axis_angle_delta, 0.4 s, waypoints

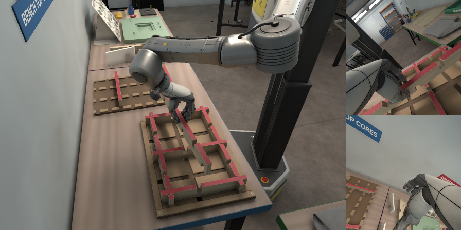R 596 -109 1356, 0 0 -100, 100 0 0, 104, tips 9 -10 133, 25 112 135, 7 113 135, -11 113 131. L 440 506 991, 0 1 -100, 93 36 0, 10, tips 16 -37 134, 25 -63 136, 6 -63 135, -11 -62 131. Base. Camera 428 1145 1526, 5 -78 -63, -100 -6 -1

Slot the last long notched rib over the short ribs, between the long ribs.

right position: 0.0 0.0 0.0; rotation: 0.94 0.35 0.02 0.1
left position: -0.9 2.2 -2.6; rotation: 0.03 0.04 -1.00 8.6; gripper: 0.0; thumb: 0.1 -2.3 -0.9; index: -0.2 1.4 -0.6; middle: 0.0 0.5 -0.2; ring: 0.0 0.4 -0.1
base: 0.0 0.0 0.0
